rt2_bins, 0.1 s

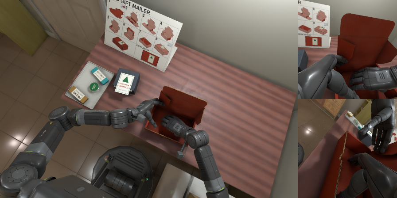R 441 -162 905, 10 1 -99, 19 98 2, 96, tips 15 -12 122, 21 105 124, 4 108 125, -13 107 121, -28 104 102. L 458 -71 1009, 5 -70 -71, -99 -13 6, 96, tips 15 12 123, 23 -103 125, 4 -106 126, -13 -107 122, -27 -101 104. Base. Camera 273 -99 1870, 26 12 -96, 44 -90 1

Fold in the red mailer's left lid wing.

0 128 128 128 128 128 128 0 128 128 128 128 128 128 128 128 128 128 128 128 128 128 128 130 127 128 128 129 130 0 128 128 128 128 128 128 128 128 128 128 128 128 128 128 128 128 128 128
